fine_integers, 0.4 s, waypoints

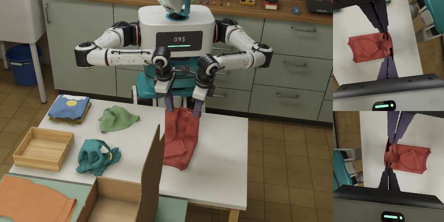R 405 -72 145, -10 18 -98, 89 -41 -17, 4. L 453 27 146, -19 -5 -98, -89 44 14, 3. Base. Camera 1820 -330 1184, -79 14 -59, 14 99 3
40543,-7165,14534,-24781,-15632,-189,373,45271,2727,14595,15710,-25024,-813,316,0,0,0

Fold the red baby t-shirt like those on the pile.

44648,-9009,14422,-25218,-15921,-773,362,49351,814,14422,15974,-25356,106,0,-1,-5,1
